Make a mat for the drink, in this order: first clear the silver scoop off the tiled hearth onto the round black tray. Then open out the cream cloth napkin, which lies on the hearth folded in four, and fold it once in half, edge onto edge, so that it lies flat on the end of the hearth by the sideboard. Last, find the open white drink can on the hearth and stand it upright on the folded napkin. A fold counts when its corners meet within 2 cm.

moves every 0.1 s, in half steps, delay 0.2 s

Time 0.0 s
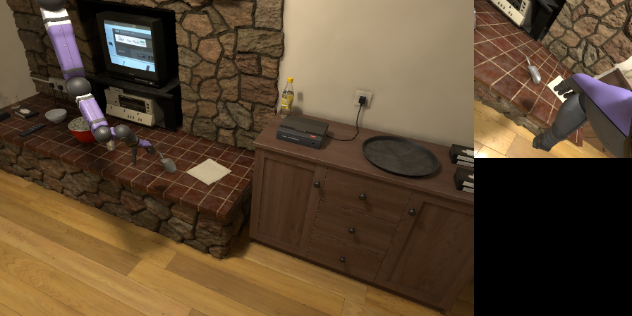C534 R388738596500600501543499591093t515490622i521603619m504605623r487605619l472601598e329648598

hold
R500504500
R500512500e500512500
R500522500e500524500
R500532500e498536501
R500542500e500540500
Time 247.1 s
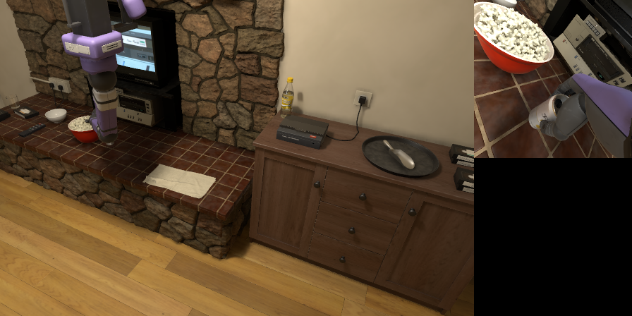C534 R296779720500600500490500600042t515517622i521572623m504575623r488568620l473569608e340720621

hold
hold
R531500485500504500500
R562500467500508500500
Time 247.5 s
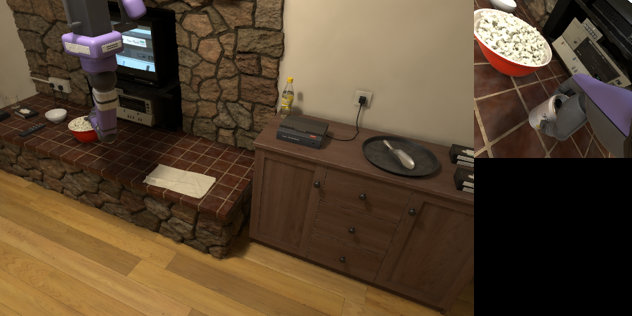C534 R295776720500600500490500600042t515517622i521572623m504575623r488568620l473569608e340720622

R589504453500512500500
R592502450500512500500
R592500453500512500500
R592500453500512500500
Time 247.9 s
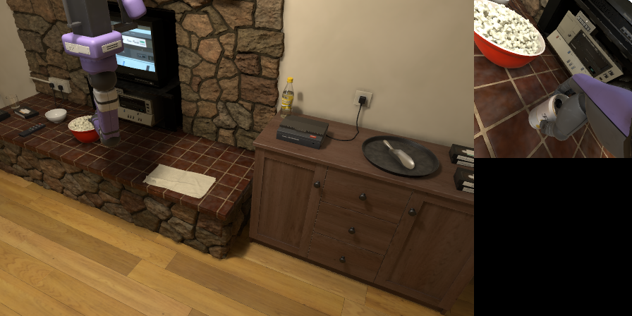C534 R306776714500600500495500600042t515517622i521572623m504575623r488568620l473569608e346723614

R592502450499512498500
R592500450499512498500
R592500453500512500500
R594502452500512500500
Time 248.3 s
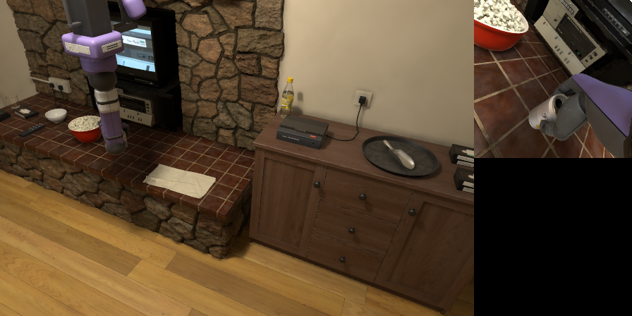C534 R325776704500600500504500600042t515517622i521572623m504575623r488568620l473569608e356726601

R594502452500512500500
R592500453499512498500
R592500453499512498500
R592502450500514500500
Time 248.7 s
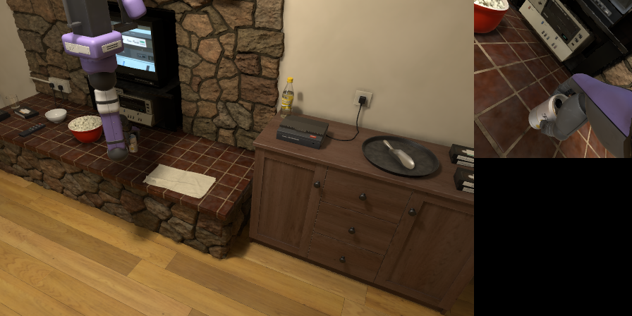C534 R345776694500600500513500599042t515517622i521572623m504575623r488568620l473569608e362726587

R592502446500516500500t501516497
R589502443502520499500
R588502444502520499500
R588504444500522500500
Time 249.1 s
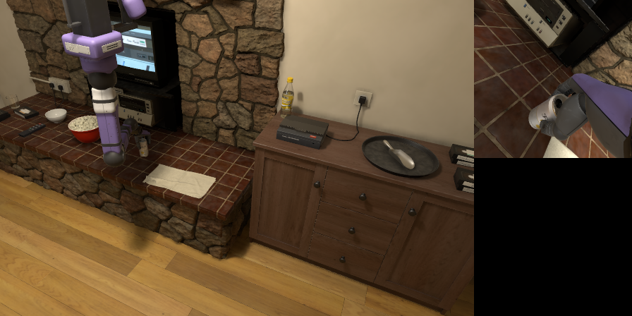C534 R364776683500600500522500597042t515517622i521572623m504575623r488568620l473569608e361724574

R589504443499522498500
R589502443499522498500
R588504441500522500500
R588504441500522500500
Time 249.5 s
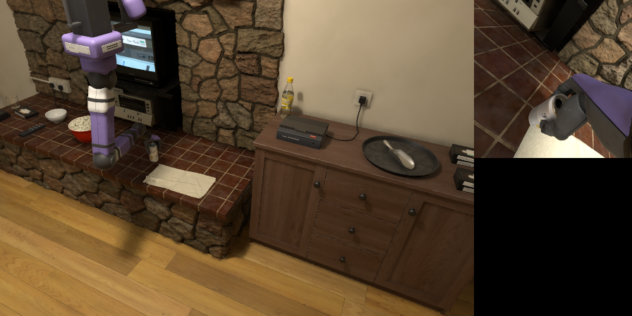C534 R382777672500600500537500593042t516517622i521572623m504575623r488568620l473569608e352722565

R588502441499522498500
R590502440499522498500
R586504442500522500500
R580508447500520500500
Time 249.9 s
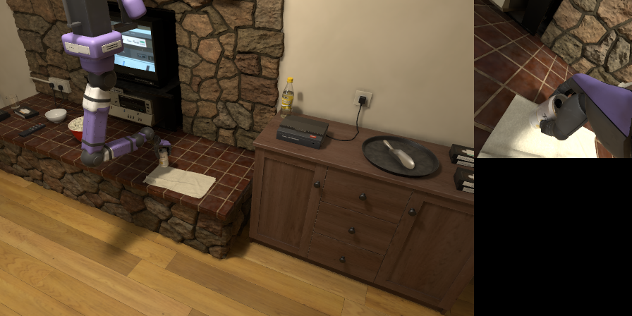C534 R400777659500600500551500586042t516517622i521572623m504575623r488568620l473569608e338720569

R557516463499514498500
R531526478
R510536490
R505542496500502500500
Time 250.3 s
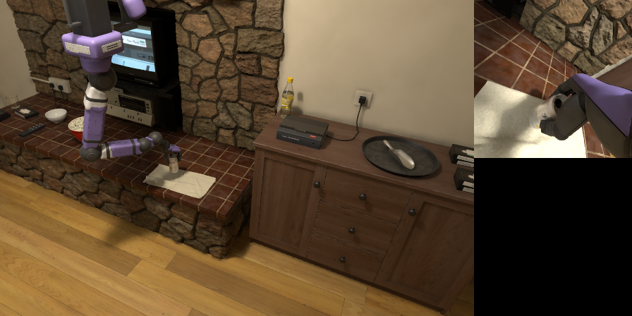C534 R415779649500600500562500579042t516517622i521572623m504575623r488568620l473569608e333722580

R502538499
R500528500
R500522500
R500518500
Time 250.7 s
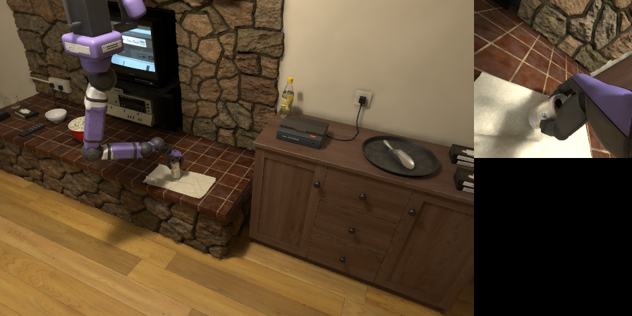C534 R417787648500600500563500578042t516517622i521572623m504575623r488568620l473569608e334722581

R500510500t501516497m500490497
hold
hold
Rt501512498i499494499m500493498
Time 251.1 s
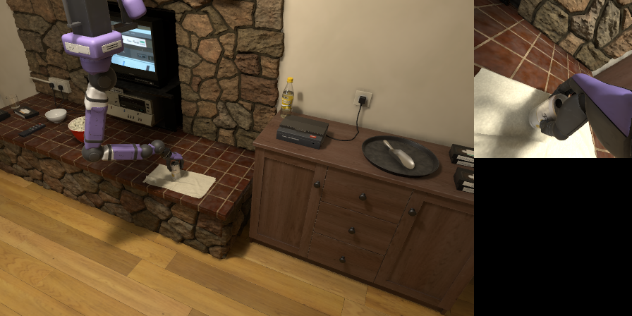C534 R417791648500600500563500578042t516517622i521572623m504575623r488568620l473569608e335722581

Rt500504500i500498500m500498500
Rt500499500i500501500m500501500r500501500l500501500
Rt500498500i500502500m500503500r500503500l500503500
Rt500497500i500503500m500504500r500504500l500504500
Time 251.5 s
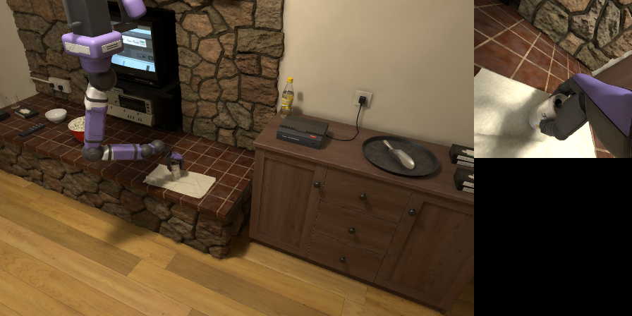C534 R417791648500600500563500578043t516516622i521572623m503575623r488568620l473569608e335722581

R500502500t500496500i500504500m500504500r500505500l500505500
Rt499490500i500514500m501511500r500518500l500516497
Rt499484500i500521498m501518500r500522500l500519495
Rt499479500i500525496m501524500r500530499l499524491
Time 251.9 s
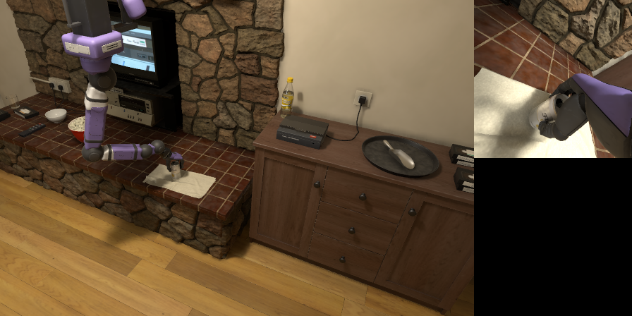C534 R417791648500600500563500578050t516513622i521576623m503579623r488572620l473573608e335722581

Rr500520499
Rt500492499
Rr500504500l500504498
hold
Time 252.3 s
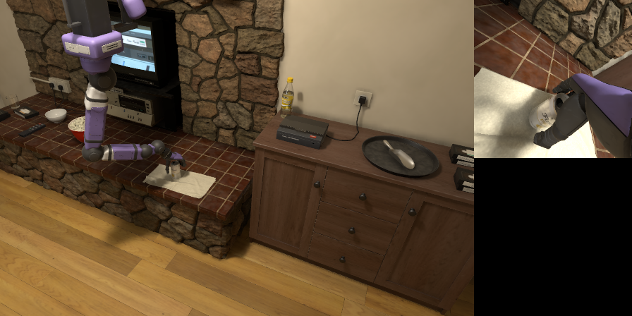C534 R417791648500600500563500578093t515492623i521601620m504602624r488602620l472598601e335722581

hold
hold
R500466500
R500432500
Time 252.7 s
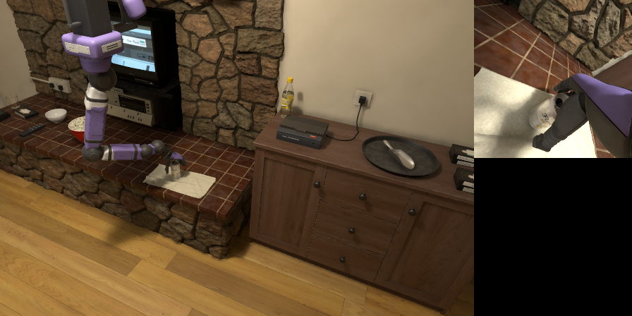C534 R417791648500600500563500578093t515491622i521603619m504605623r488606620l472601599e335722581

R500410500
R499404498500504500500
R500400500500512500500
R500402500500518500500
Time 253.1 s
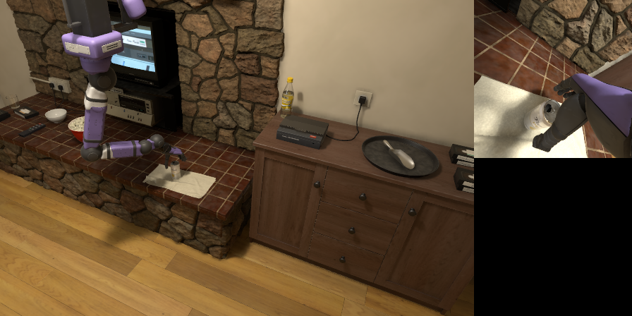C534 R417780648500600500563500578093t515490622i521603619m504605623r488606620l472601598e333722581

R498420501501518502500
R498440501501514502500
R501468502
R501488502
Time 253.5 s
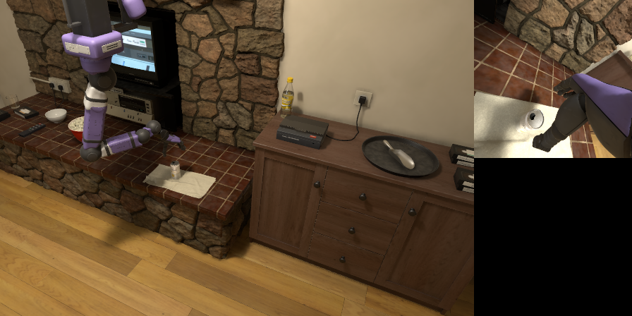C534 R416760648500600500571500571093t515490622i521603619m504605623r488606620l472601598e333722580

hold
hold
hold
hold
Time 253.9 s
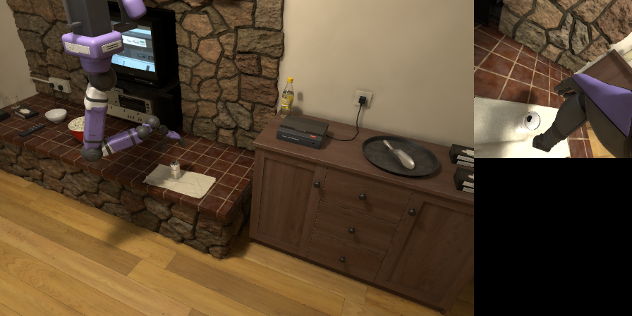C534 R417756648500600501573500569093t515490622i521603619m504605623r488606620l472601598e334722580

hold
hold
hold
hold
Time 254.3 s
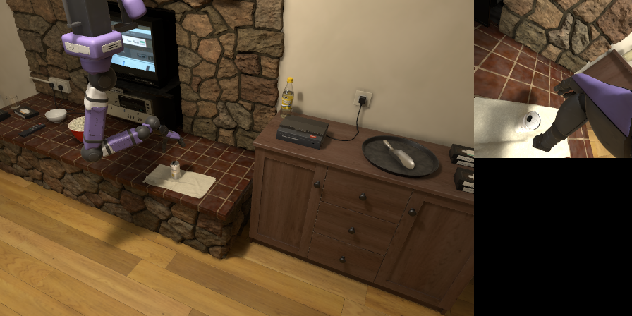C534 R416756648500600501573500569093t515490622i521603619m504605623r488606620l472601598e334722580

hold
hold
hold
hold
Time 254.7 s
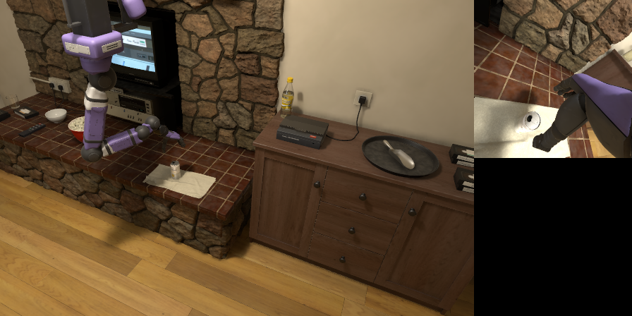C534 R416756648500600501573500569093t515490622i521603619m504605623r488606620l472601598e334722580

done
